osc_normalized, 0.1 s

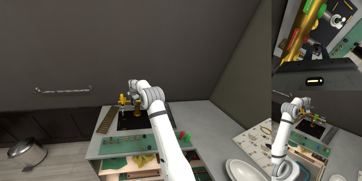R 690 278 224, 0 0 -100, -64 -77 -1, 28. Base. Camera 13 162 806, 84 11 -53, 13 -99 0

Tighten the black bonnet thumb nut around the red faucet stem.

[0.000, 0.000, 0.000, 0.000, 0.000, 0.000, 0.21, 0.000, 0.000, 0.000]
